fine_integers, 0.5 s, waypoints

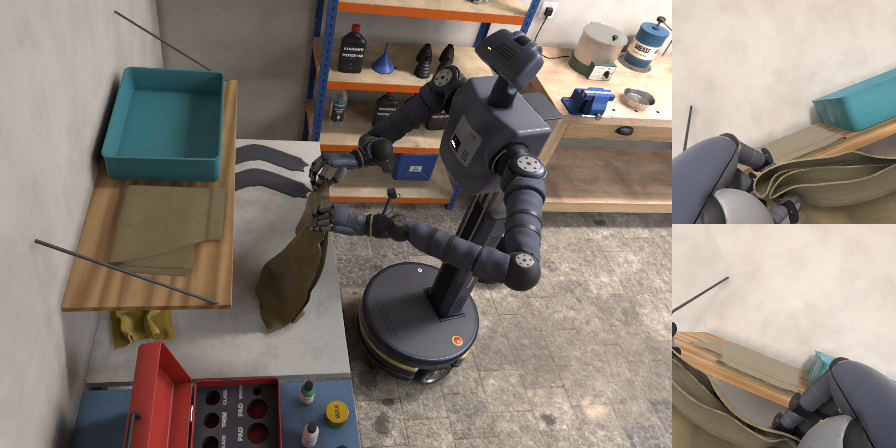R 597 25 1141, 64 24 -73, 77 -17 62, 0, tips 15 34 125, 21 50 126, 4 48 126, -12 47 122, -28 62 109. L 627 155 1138, 48 -49 -73, -77 17 -61, 0, tips 23 -55 118, 21 -71 125, 4 -45 124, -12 -55 122, -27 -87 110. Base. Camera 1039 1058 2204, -31 -61 -73, -94 32 13
59680,2454,114088,19796,18184,9952,0,1546,3443,12491,2068,5029,12558,423,4840,12587,-1217,4671,12185,-2801,6174,10915,62687,15450,113837,-16182,23075,-10935,0,2301,-5461,11825,2099,-7107,12472,397,-4495,12442,-1232,-5494,12174,-2746,-8708,10986,0,0,0

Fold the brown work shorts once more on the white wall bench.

59603,2422,119353,19787,18184,9959,0,1734,5547,11745,1986,3770,12052,438,4227,12280,-1215,4747,12150,-2701,6096,10916,62569,15472,119252,-16175,23064,-10990,0,1945,-6998,10889,2072,-5865,12141,529,-3647,11941,-1247,-5546,12164,-2775,-8791,10993,14,0,3
